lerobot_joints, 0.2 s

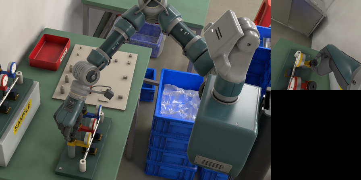R joints 112 28 -129 103 -55 25 151, 496 35 129, 0 0 -100, 20 98 0, 11, tips 15 28 124, 15 64 125, 7 45 62, -10 42 56, -22 42 51. Torso joints 716. Base. Camera 115 884 1183, 16 -73 -67, -95 -29 10
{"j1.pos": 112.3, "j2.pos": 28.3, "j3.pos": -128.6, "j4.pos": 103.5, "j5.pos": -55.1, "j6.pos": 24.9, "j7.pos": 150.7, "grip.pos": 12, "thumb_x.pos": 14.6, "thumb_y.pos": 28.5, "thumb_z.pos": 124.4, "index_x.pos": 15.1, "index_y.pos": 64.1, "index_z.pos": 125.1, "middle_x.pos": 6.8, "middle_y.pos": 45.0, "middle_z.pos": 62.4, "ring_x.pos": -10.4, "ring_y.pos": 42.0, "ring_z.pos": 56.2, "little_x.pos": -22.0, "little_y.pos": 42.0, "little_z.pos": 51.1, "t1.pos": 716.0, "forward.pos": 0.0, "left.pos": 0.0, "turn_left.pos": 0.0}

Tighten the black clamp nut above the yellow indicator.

{"j1.pos": 111.6, "j2.pos": 28.6, "j3.pos": -127.5, "j4.pos": 103.1, "j5.pos": -55.0, "j6.pos": 26.2, "j7.pos": 149.0, "grip.pos": 0, "thumb_x.pos": 16.5, "thumb_y.pos": 38.6, "thumb_z.pos": 121.7, "index_x.pos": 16.5, "index_y.pos": 54.6, "index_z.pos": 122.3, "middle_x.pos": 6.8, "middle_y.pos": 45.2, "middle_z.pos": 63.2, "ring_x.pos": -10.1, "ring_y.pos": 41.8, "ring_z.pos": 56.2, "little_x.pos": -21.5, "little_y.pos": 41.6, "little_z.pos": 51.1, "t1.pos": 716.1, "forward.pos": -0.1, "left.pos": 0.0, "turn_left.pos": 0.0}
